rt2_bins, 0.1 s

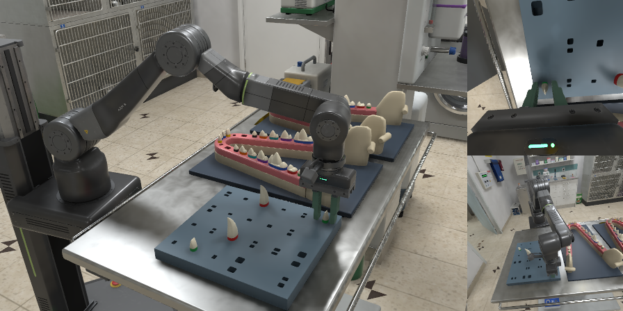R 763 -31 907, 0 0 -100, -99 16 0, 27. Base. Camera 907 -880 1494, -35 82 -45, 93 37 -5

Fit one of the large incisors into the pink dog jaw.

0 128 128 128 128 128 128 255 128 128 128
